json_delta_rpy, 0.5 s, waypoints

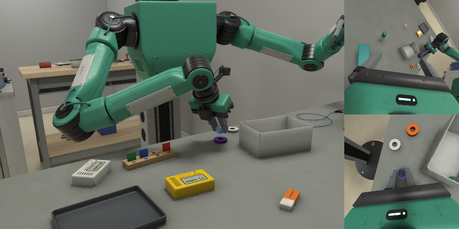R 477 -39 45, -25 48 -84, 88 47 0, 22. L 610 334 271, 33 -74 -59, -69 -62 39, 110. Camera 1173 -494 312, -89 38 -26, 41 91 -4

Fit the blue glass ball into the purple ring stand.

{"right": {"position": {"x": 1.0, "y": -0.1, "z": -7.9}, "rotation": {"roll": -0.1, "pitch": 0.0, "yaw": 0.1}, "grip": 0.00}, "left": {"position": {"x": 0.2, "y": -0.1, "z": -0.1}, "rotation": {"roll": 0.1, "pitch": 0.0, "yaw": 0.0}}}
